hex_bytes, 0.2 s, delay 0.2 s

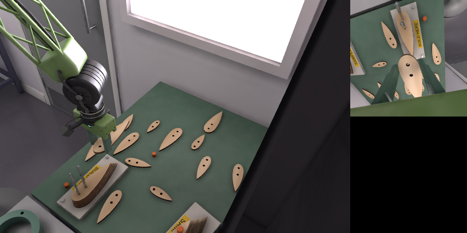R -197 646 520, 0 100 0, -84 0 54, 48. Camera 827, 3 70 71, 100 -4 0

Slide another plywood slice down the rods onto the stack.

9C98247EF8008008008F5
